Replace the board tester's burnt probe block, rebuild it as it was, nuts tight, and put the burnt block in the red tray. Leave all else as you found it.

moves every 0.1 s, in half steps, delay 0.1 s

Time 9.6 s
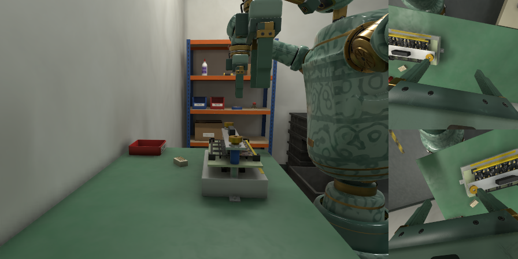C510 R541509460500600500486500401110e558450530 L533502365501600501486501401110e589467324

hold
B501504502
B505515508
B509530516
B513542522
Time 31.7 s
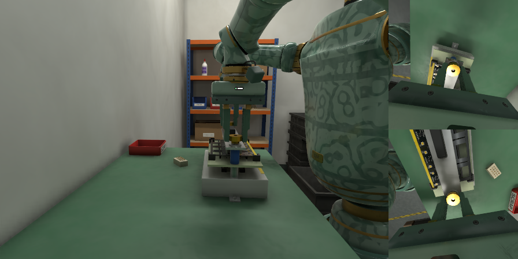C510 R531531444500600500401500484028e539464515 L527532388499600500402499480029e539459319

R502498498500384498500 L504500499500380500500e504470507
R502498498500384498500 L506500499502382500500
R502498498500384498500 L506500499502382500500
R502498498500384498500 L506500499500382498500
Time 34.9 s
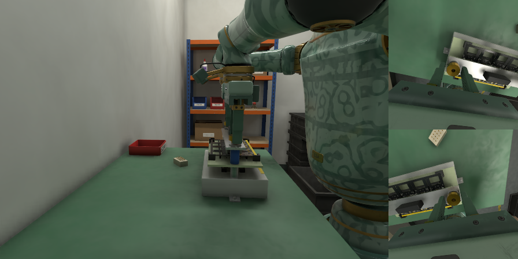C510 R531531444500600500529500596038e538478516 L528532388500600500525500597039e538478316

R502500502502616500500 L500498502500616500500
R502500500502616500500 L500498502500616500500
R500500500502616500500 L502500500500616500500
R502500500500614500500 L502500500500612500500e503542505
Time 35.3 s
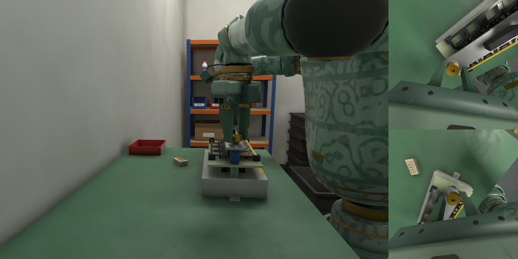C510 R531531444500600500592500538038e538485515 L528532388500600500591500542039e539485317

R502498500500596500500 L500500500500596500500
R502498500502574500461 L500500500500574500461
R502500500502542500500 L502500500500542502500
R502500500500514500500
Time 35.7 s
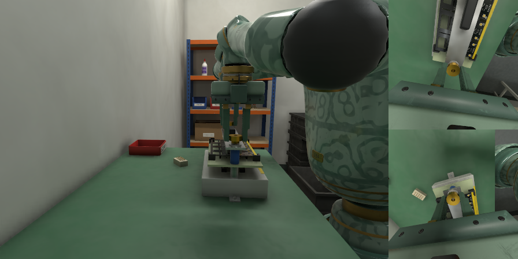C510 R531531444500600500599500483029e539489515 L528532388500600500599500488029e539491318

L502500500500502500500
hold
hold
R502500500500470500500 L502500500500470500500
R502500500500436500500 L504500499500438500500
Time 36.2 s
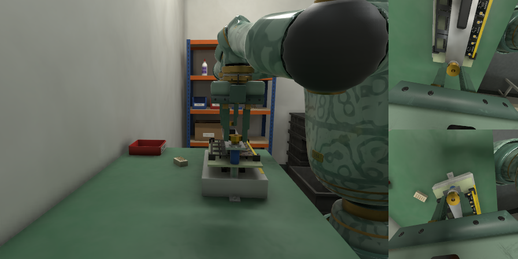C510 R531531444500600500599500485029e539488515 L528532388500600500599500490029e539490318

R502500500500410500500 L504500499500410500500
R502500500500394500500 L504500499500392500500
R502500500498386500500 L504500499500384498500
R502500500498384500500 L504500501500382498500
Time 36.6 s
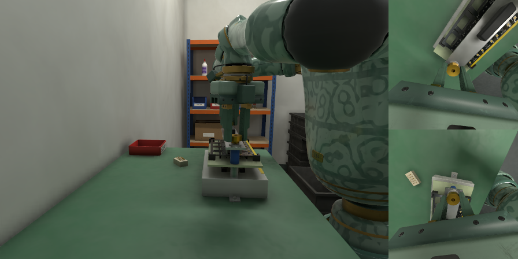C510 R531531444500600500585500553029e538482516 L527532388500600500583500556029e539483317

R500500500500384500500 L504500501500382500500e498468498
R500500500500384500500 L504500499502382500500
R500500500498384500500 L504500499502382498500
R500500500498384500500 L504500499502382498500
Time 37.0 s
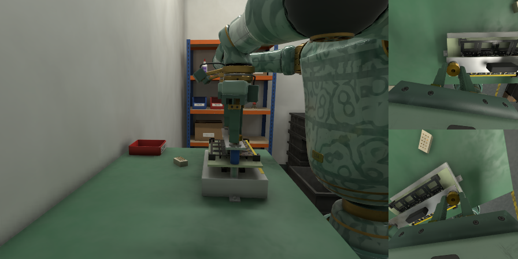C510 R532531444500600500502500600029e538475516 L527532388499600500499500600029e538475316

R500500500500384498500 L504500501502382498500
R500500498500384498500 L504500499500382498500
R500500498498384500500 L504500499502382500500
R500500498498382500500 L504500499502382500500
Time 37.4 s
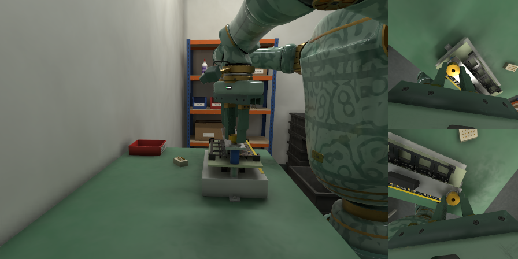C510 R531530444500600501432500574029e538469515 L527532388499600500429500571029e539467317

R500500498498382498500 L504500499502382498500
R502500498498384498500 L504500499502382498500
R502500498498384498500 L504500499500382500500
R502500498498382498500 L504500499500382500500
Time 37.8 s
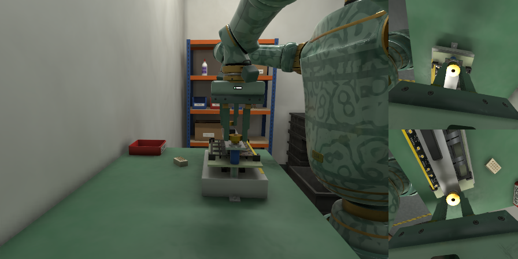C510 R531530444500600500400500495029e539464515 L527531388500600500400500491029e539459319

R502500498500384498500 L504500499500382500500
R502500498500384500500 L504500499500380500500
R502500498500384498500 L506500499500382500500
R502500498500382498500 L506500499500382500500
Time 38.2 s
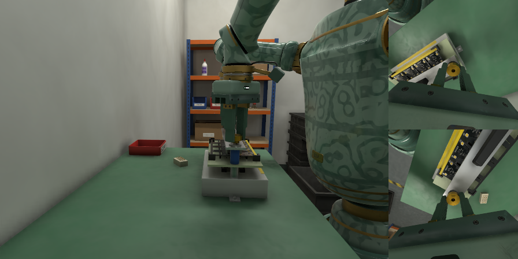C510 R531530444500600500440500420029e539459514 L527531388499600500444499417029e540451322

R502500500500382500500 L506500499502382500500
R502500500500386500500 L506500499502384500500
R502500500500404500500 L506500499500400498500
R502500500500426500510 L506500499500424498510
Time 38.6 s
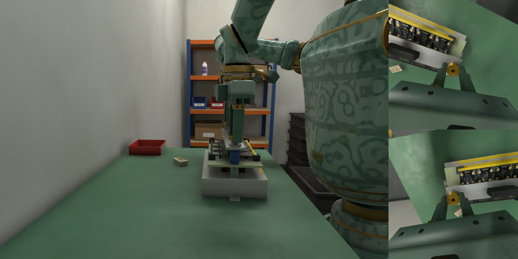C510 R531530444500600500521500402029e540455513 L527531388499600500525500403029e542443326

R502500500500458500509 L506500499500456500509
R502498500500486500500
hold
R500500500500506500500 L500500500500504498500
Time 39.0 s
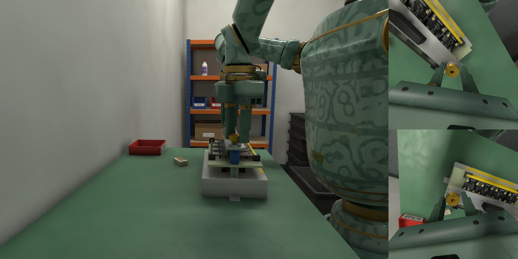C510 R532530444500600500546500411038e540455513 L528531388500600500550500413038e543441327

R500500500500530500500 L500500500500528498500
R500498500500558500500 L500500500500558500500
R500498500500586500500 L500500500500588500500
R502500500500606500500 L500498500500608500500
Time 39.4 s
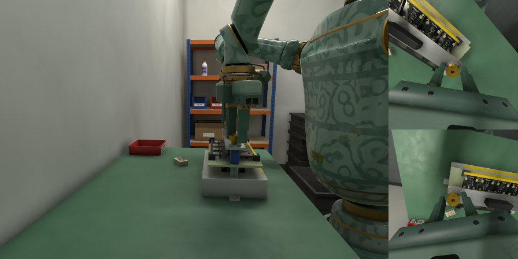C510 R531530444500600500517500401038e540456513 L528532388500600500522500402038e541445325

R502500500500616500500 L500498500500614500500
R500500500500616502500 L502500502500616500500
R500500500500616502500 L502500502500616500500
R502500500500616500500 L500500500500616500500
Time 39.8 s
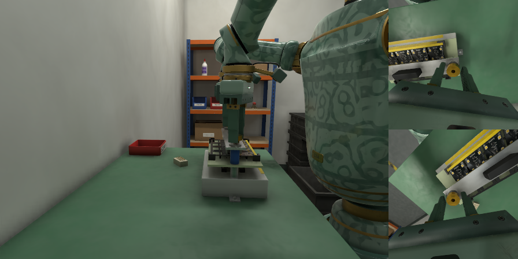C510 R531530444500600500437500423038e539461514 L528531388500600500440500420038e540453321

R502500500500616500500 L500500500500616500500
R502500500500616500500 L500500500500616500500
R502498500500618500500 L500500500500616500500
R500498500502616500500 L500498500500616500500
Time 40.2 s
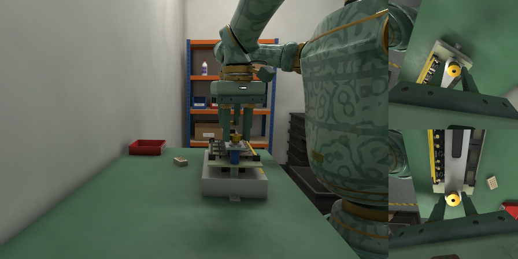C510 R531530444500600500400500500038e539466515 L528531388500600500400500495038e539462318

R500500500502616500500 L502498500500616500500
R502500500500616502500 L502500500500616502500
R502500500500616502500 L502500500500616502500
R502500500500616500500 L500500500500616500500
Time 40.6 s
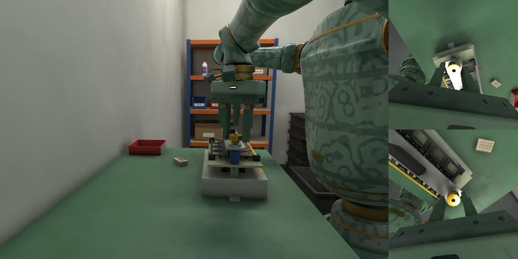C510 R532530444500600500436500577038e538471516 L528531388500600500433500574038e539469317

R500500500500616500500 L500500500498616500500
R500500500502618500500 L500500502498616500500
R502500500502618500500 L502500502500616500500e500542500
R502500500502616500500 L502500500500616500500
